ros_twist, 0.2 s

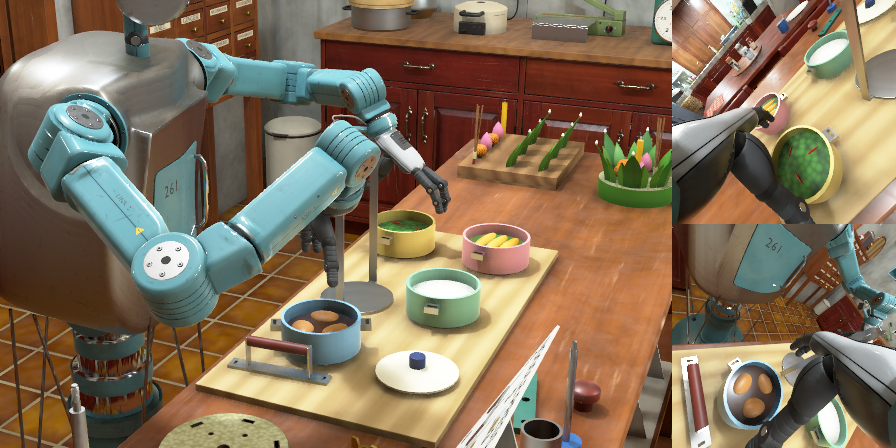R 430 -173 151, 2 -6 -100, -43 90 -6, 96, tips 15 -28 115, 21 121 114, 4 121 116. L 488 251 100, -7 2 -100, -94 32 8, 96, tips 15 36 106, 21 -130 107, 4 -130 108. Base. Camera 726 -1499 749, -19 91 -36, 98 20 0

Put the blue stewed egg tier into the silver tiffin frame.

right_twist: {linear: {x: 0.000, y: 0.000, z: -0.096}, angular: {x: 0.00, y: 0.01, z: 0.55}}
right_gripper: {position: 0.096}
right_thumb: {thumb_x: -0.003, thumb_y: -0.009, thumb_z: -0.013}
right_index: {index_x: 0.000, index_y: 0.010, index_z: -0.009}
right_middle: {middle_x: 0.000, middle_y: 0.014, middle_z: -0.012}
left_twist: {linear: {x: 0.000, y: 0.000, z: 0.000}, angular: {x: 0.00, y: 0.00, z: 0.00}}
left_gripper: {position: 0.096}
left_thumb: {thumb_x: 0.000, thumb_y: 0.000, thumb_z: 0.000}
left_index: {index_x: 0.000, index_y: 0.000, index_z: 0.000}
left_middle: {middle_x: 0.000, middle_y: 0.000, middle_z: 0.000}
cmd_vel: {linear: {x: 0.000, y: 0.000}, angular: {z: 0.00}}
